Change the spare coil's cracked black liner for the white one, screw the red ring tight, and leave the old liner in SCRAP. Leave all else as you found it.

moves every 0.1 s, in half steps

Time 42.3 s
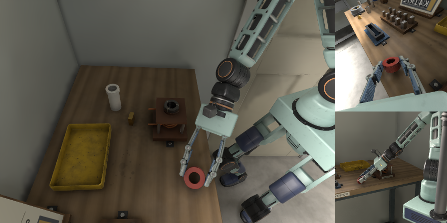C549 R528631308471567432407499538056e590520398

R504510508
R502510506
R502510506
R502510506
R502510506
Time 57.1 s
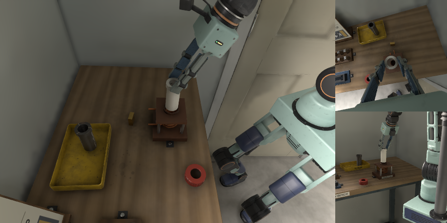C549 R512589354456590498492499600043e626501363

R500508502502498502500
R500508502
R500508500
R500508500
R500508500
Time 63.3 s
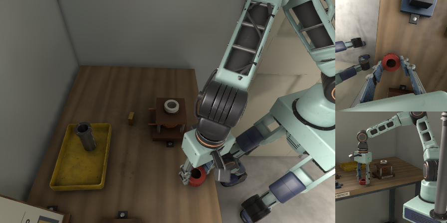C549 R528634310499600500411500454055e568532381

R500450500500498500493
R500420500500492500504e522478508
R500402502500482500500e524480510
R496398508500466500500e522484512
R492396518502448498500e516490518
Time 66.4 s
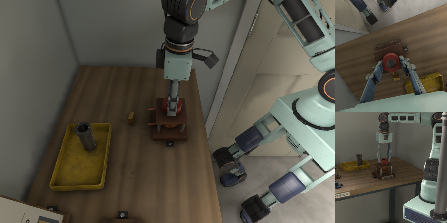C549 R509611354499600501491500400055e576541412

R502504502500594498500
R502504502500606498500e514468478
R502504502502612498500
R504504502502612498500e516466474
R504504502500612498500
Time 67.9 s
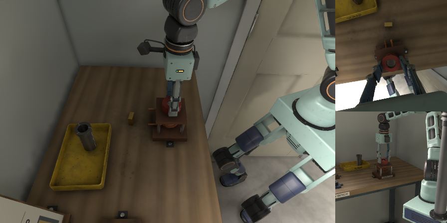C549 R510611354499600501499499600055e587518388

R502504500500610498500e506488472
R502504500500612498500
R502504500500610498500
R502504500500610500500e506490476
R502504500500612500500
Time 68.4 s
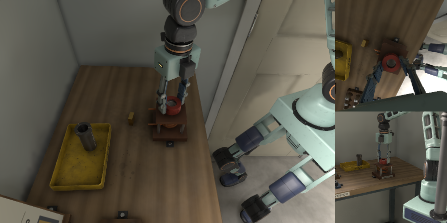C549 R510611354499600501586500551055e589514380

R502504500500610500500
R502504500500610500500
R502504500500610500500e504496482
R502504500500608500500
R502504500500610500500
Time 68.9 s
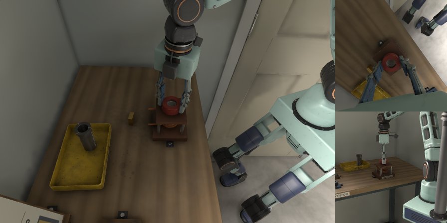C549 R510611354500600501588501452055e590513374

R502504500500592500500
R502504500500562500500
R502504500500540500500
R502504500500532500500
R502504500500532500500
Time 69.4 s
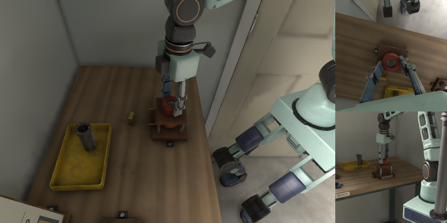C549 R510611354500600501548501412055e591512370

R502504500500534500500
R502506500500532500500e502496464
R502506500500532500500e506496434
R502506500502532498500e506500422
R500506500502532498500e502506420
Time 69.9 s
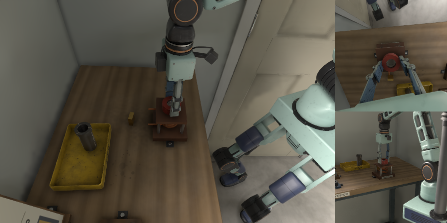C549 R510611354500600500519500402055e592511359

R500506500502532500500e502510418
R500504500502526500500e502512432
hold
hold
hold
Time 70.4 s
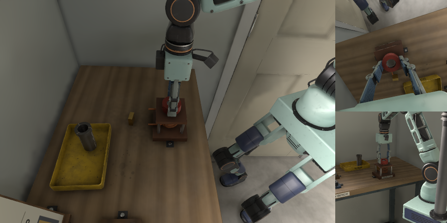C549 R510611354500600500502500400055e593513346

R500500500500500500500
hold
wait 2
R500500500500500500511
hold
hold
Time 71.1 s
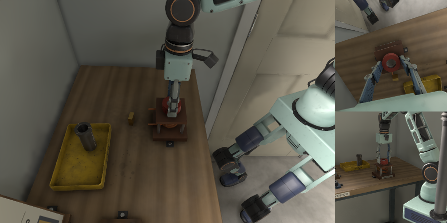C549 R510611354500600500502500400066e593513346

hold
R500500500500494500500
R500502500502472500500
R500502500502446500500
R500502500500418500500
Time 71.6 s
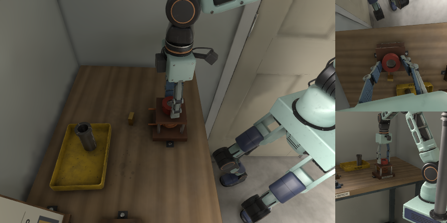C549 R510611354500600501530501405066e593513347

R500500500500400500500
R500498500500394500500
R500498500500396498500
R500500500500394498500
R500500500500394500500
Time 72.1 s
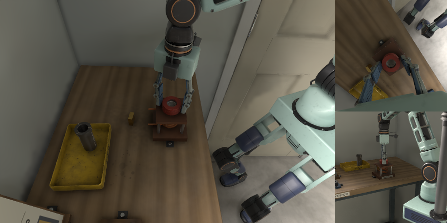C549 R510611354500600501597500475066e593512352

R500498500500394500500
R500498500500392500500
R500500500500392500500
R500502500498392498500
R500502500500394498500
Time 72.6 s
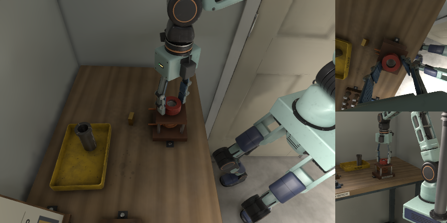C549 R510611354500600501572499569066e592512357

R500500500500396500500
R502498500500392500500
R500500502500394500500
R500502500500394500500
R500500500500394500500
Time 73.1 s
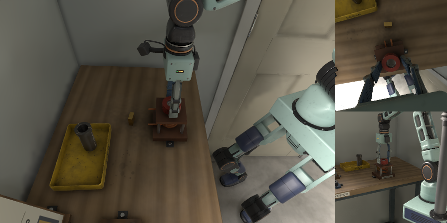C549 R510611354499600501479499598066e592511361

R500500500500394500500
R500500500500394498500
R500500500500394498500
R500500500500394500500
R500500500500394500500
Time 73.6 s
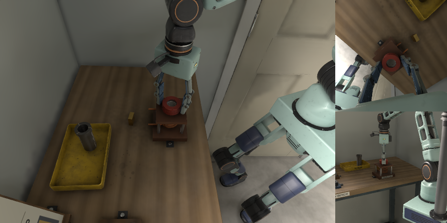C549 R510611354500600501406499534066e592512365

R500500500500392500500
R500500500500392500500
R500500500500394500500
R500500500500394500500
R500500500500394500500
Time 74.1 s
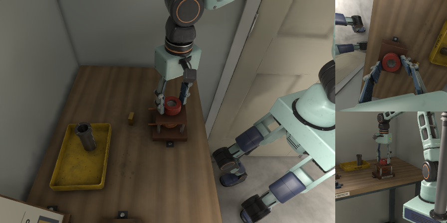C549 R510611354500600501422500438066e591512369

R500500500498392500500
R500500500500392500500
R500500500500394500500e494506526
R500500500500400500500
R500500502500426500500
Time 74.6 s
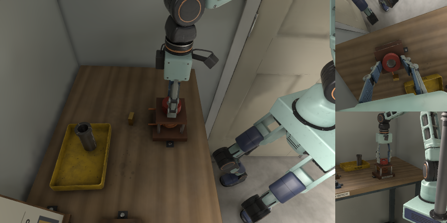C549 R510611354499600501506501400066e590513376

R502502500500450498500e492510534
R502502498500462498500e484524564
R498500502498478500500e488520554
hold
hold
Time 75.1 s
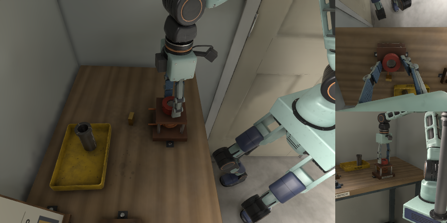C549 R510611354500600501530501405066e588517386

hold
R500500502500500500483
hold
hold
hold
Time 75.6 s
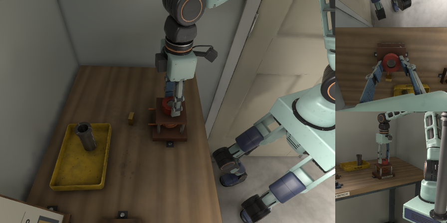C549 R510611354500600501530501405056e588517386

R500500500
hold
R500500500500504500493
R500500500500526500504
R500500500502550500500
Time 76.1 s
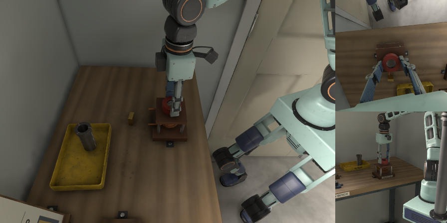C549 R510611354500600501517501401055e588516385

R500500500502574500500
R500500500500594500500
R500500500502604500500
R500500502502604500500
R500500502502606500500
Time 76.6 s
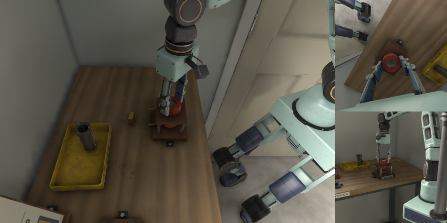C549 R510611354499600500433500426055e590514378

R500500502502602500500
R500500502500604500500
R500500502500604498500
R500500502502604498500
R502500502502604498500
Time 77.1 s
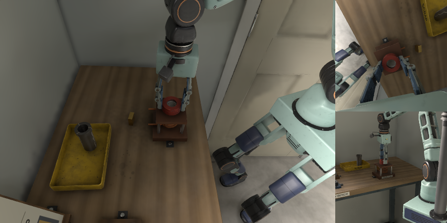C549 R510611354499600501401499516055e591512372

R502500502500604498500
R502500502500604498500e500500490
R502500502500604498500
R502500502500604498500
R504500502500604498500
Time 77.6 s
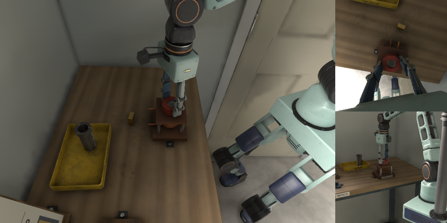C549 R509611354499600501460499591055e591512368

R504500502500602498500
R504500502500604498500
R504500500500602500500
R504500500500606500500
R504500500498604500500
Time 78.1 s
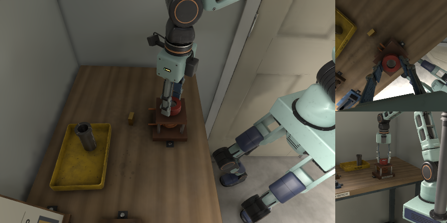C549 R510611354499600501555499584055e592511363

R504500500498604500500
R502500500498604500500
R502500498498602500500
R502500498500602500500
R502500498500602500500e502500492
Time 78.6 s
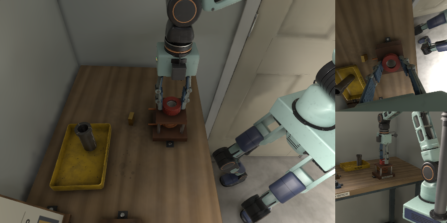C549 R510611355500600501600500501055e592512359

R502500498500604500500
R500500498500604500500
R500500498500602500500
R500500498500604500500
R500500498500602500500
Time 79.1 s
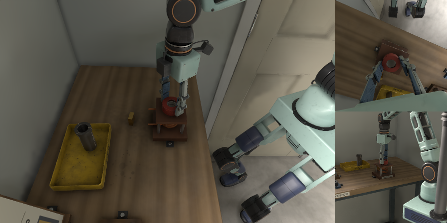C549 R510612354500600501555500416055e592512355

R498500498500588500500
R498500500500568500500
R498500500500538500500
R498500500500514500500
hold
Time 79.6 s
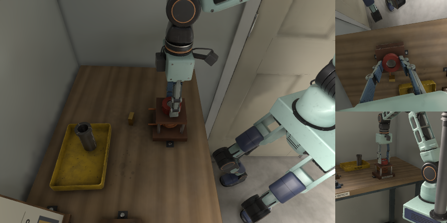C549 R510612354500600500516500401055e592512352

hold
R498500500500498502510
hold
hold
hold
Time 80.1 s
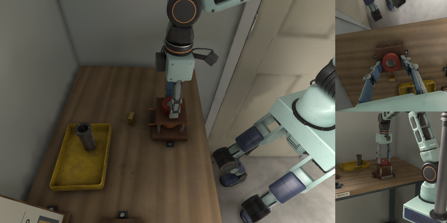C549 R510612354499600500516501401066e593512352

R500500500502496498500
R500500500502476498500
R500500500500450500500
R500500502498422500500
R500500500500404500500
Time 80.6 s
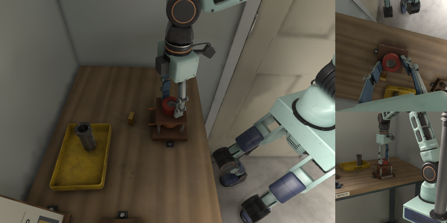C549 R510612354500600501558501418066e592512354

R500500500500396500500
R502500500500392500500
R500500500500394500500
R500500500500396500500
R500500500500392500500
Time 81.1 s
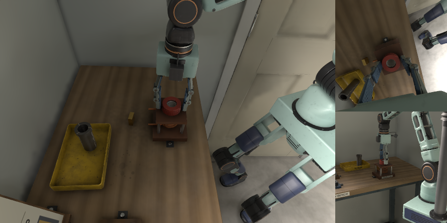C549 R510612354499600501600500506066e592512358

R500500502500392500500e496500524
R500500500500392498500
R500500500500394498500
R500502498500392500500
R500500500500394500500
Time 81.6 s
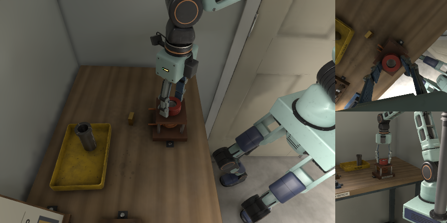C549 R510612354500600501547499588066e592512363

R500500502500394500500
R500500500500394500500
R500500500500394498500
R500500500500394498500
R500500500500392500500
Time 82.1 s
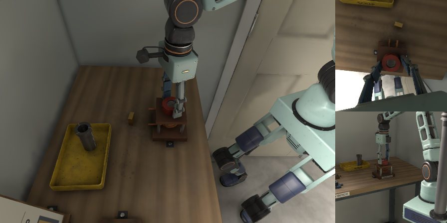C549 R510612354500600501450499587066e591512367

R502500500498394500500
R500500500500394500500
R500500500500394500500
R500500500500392500500e496504526
R500500502500392500500
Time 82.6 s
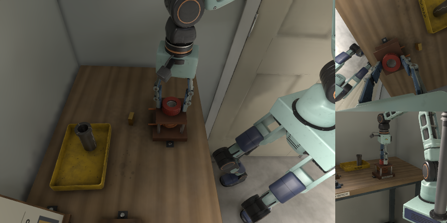C549 R510612354500600501400500503066e591513372

R500500500500394500500
R500500498500394500500
R500500500500394500500
R500500502500396500500
R502500500500392500500
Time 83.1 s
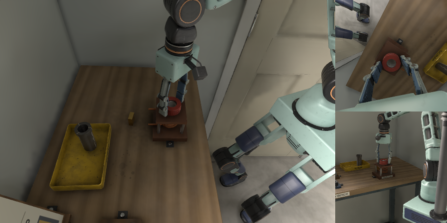C549 R510612354499600501445501416066e590514378

R500500500500392498500
R500500500500396498500
R500502500498400500500
R500500500498418500500e494514534
R502502500500438500500e480532564
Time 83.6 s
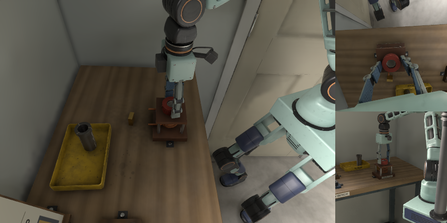C549 R510612354500600501531501405066e588517386

R500500500500458500500e474546580
R498498502500480500500
hold
hold
hold
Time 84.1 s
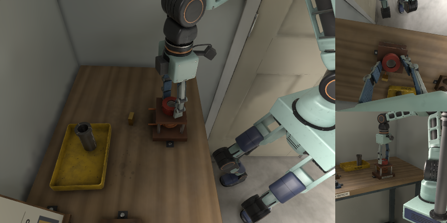C549 R510612354500600501544501410066e584523396

R500500500498500500480
hold
hold
hold
hold
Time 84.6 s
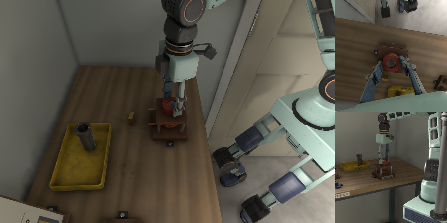C549 R510612354500600501544501410056e585523396

hold
R500500500500510500500
R500500500500532500500
R500500500500558500500e504490486
R500502500502584500500
